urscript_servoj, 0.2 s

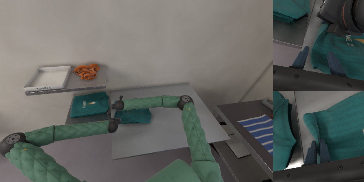R joints 98 11 -102 94 -120 65 95, 837 216 26, 57 20 -80, 5 -98 -21, 8. L joints 116 57 -123 136 37 -65 -78, 694 225 51, 77 -4 -64, 5 -99 12, 48. Torso joints 492. Base. Camera 33 123 966, 73 -9 -67, -10 -99 2
servoj([1.7171, 0.1902, -1.7878, 1.6481, -2.0885, 1.1262, 1.6635]) # right
rq_move(236) # right
servoj([2.0163, 0.9994, -2.1543, 2.3811, 0.6443, -1.1376, -1.3594]) # left
rq_move(143) # left
set_torso([0.492])
set_base([0.000, 0.000, 0.0000])

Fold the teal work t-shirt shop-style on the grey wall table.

servoj([1.7169, 0.1901, -1.7866, 1.6469, -2.0863, 1.1251, 1.6628]) # right
rq_move(246) # right
servoj([2.0280, 0.9891, -2.1626, 2.3577, 0.6556, -1.1187, -1.3653]) # left
set_torso([0.490])
set_base([0.000, 0.000, 0.0002])
